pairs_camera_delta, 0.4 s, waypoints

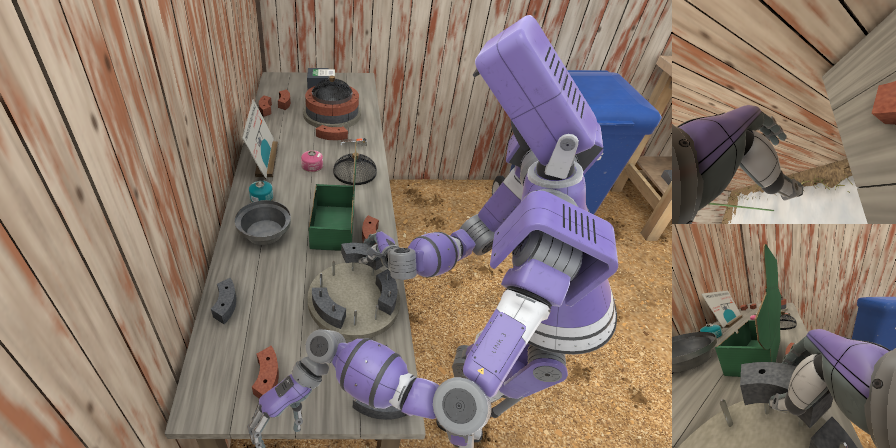R 85 86 1404, -53 37 76, 28 -77 57, 39, tips 15 18 124, 20 73 125, 4 72 125, -13 68 121. L -125 447 1005, -1 95 31, 92 -11 37, 69, tips 15 -5 124, 21 -89 126, 4 -89 125, -12 -89 122. Base. Camera 1109, 1 -74 -67

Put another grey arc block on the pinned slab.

R: position x=+1 y=+21 z=+18 rotation rx=+0.0 ry=+0.0 rz=+0.0 grip=-15 thumb thumb_x=+2 thumb_y=+41 thumb_z=-15 index index_x=+0 index_y=-23 index_z=-6 middle middle_x=+1 middle_y=-11 middle_z=-3 ring ring_x=+1 ring_y=-5 ring_z=-1 | L: position x=+0 y=+0 z=+0 grip=+1 thumb thumb_x=+0 thumb_y=+0 thumb_z=+0 index index_x=+0 index_y=+0 index_z=+0 middle middle_x=+0 middle_y=+0 middle_z=+0 ring ring_x=+0 ring_y=+0 ring_z=+0 | base forward=+0 left=+0 turn_left=+0.0
